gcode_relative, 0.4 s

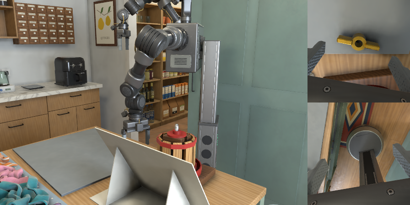R 448 -10 521, 0 0 -100, 0 -100 0, 110. L 177 540 90, 0 0 -100, -69 -72 0, 108. Base. Camera -219 1647 563, 26 -94 -22, -96 -27 0

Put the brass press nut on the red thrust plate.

T2 G91 G1 X-0.2 Y0.0 Z-10.5
